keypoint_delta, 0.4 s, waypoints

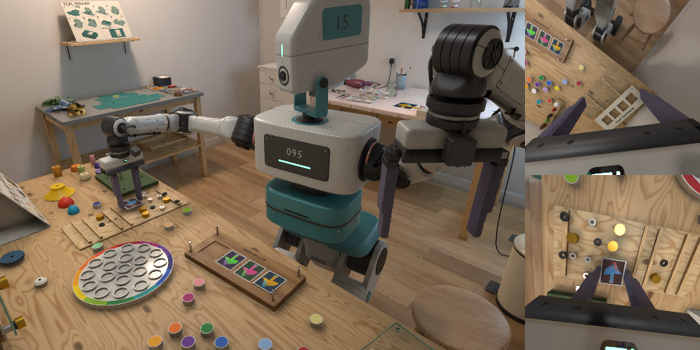R -462 587 1066, 0 100 0, -69 0 -72, 55. L 248 319 470, -1 100 1, 100 1 -2, 128. Base. Camera 617, -1 43 90, 100 3 0

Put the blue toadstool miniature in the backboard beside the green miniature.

R527446476504501483499501517 L500500500 B501500500
